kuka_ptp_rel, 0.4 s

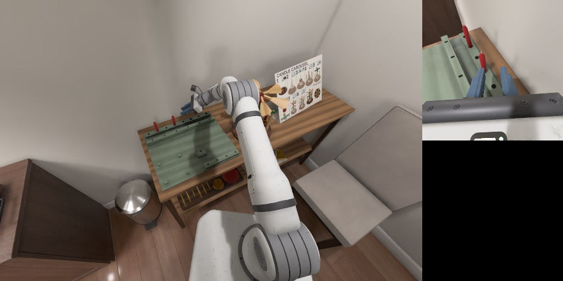R joints -18 66 63 68 61 -124, 696 403 118, -9 82 -56, 99 15 6, 26. Torso joints 532. Camera -2 159 776, 61 7 -79, 12 -99 0

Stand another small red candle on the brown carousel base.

PTP_REL {A1 -1.72, A2 1.90, A3 0.41, A4 3.56, A5 1.28, A6 -0.68}
